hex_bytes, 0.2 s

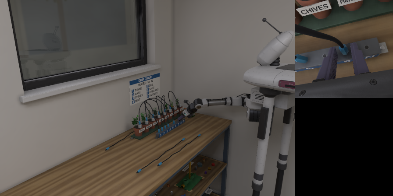R 249 747 1899, -56 70 44, 62 0 78, 26. Base. Camera 1660, -1 28 96, 100 3 0

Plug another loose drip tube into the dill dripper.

7EC8007A5800800800C49800800800
